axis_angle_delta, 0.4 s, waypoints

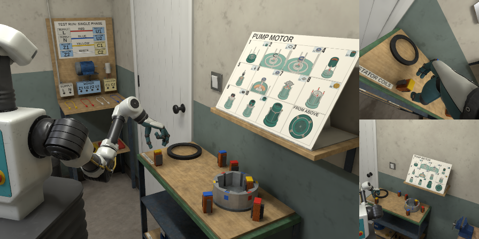R 560 -282 119, -17 -16 -97, 63 -78 2, 49, tips 15 15 124, 24 79 125, 6 79 126, -10 40 66, -22 39 60. Base. Camera -669 -695 693, 92 23 -33, 24 -97 -1

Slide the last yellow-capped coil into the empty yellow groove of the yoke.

position: 0.1 -0.1 -1.2; rotation: 0.07 -0.80 0.59 0.4; gripper: 4.2; thumb: 0.0 0.8 0.0; index: 0.0 -0.2 0.0; middle: 0.0 -0.4 -0.1; ring: 0.0 0.0 0.0; little: 0.1 0.0 -0.1
base: 0.0 0.0 0.0
